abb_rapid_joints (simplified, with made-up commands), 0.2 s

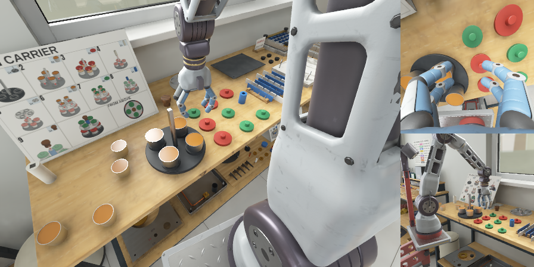R joints 1 13 123 0 45 92, 727 -5 87, 0 0 -100, -5 -100 0, 55, tips 19 -35 146, 18 36 146, -18 35 146, -18 -36 146. Torso joints 352. Base. Camera 304 159 462, 62 -26 -74, -39 -92 0
MoveAbsJ [0.8,12.7,122.6,0.4,44.8,91.9], v10, fine, tool0;
g_MoveTo 54.8;
Set_thumb [18.8,-35.3,146.1];
Set_index [18.4,35.6,146.2];
Set_middle [-18.4,35.5,146.2];
Set_ring [-18.4,-35.6,146.0];
Set_torso [352.0];
Set_base [0.0,0.0,0.0];

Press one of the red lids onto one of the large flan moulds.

MoveAbsJ [5.0,15.7,122.8,0.0,41.6,82.3], v200, fine, tool0;
g_MoveTo 54.9;
Set_thumb [18.8,-35.5,146.1];
Set_index [18.4,35.3,146.2];
Set_middle [-18.4,36.3,146.2];
Set_base [0.1,-0.2,0.0];
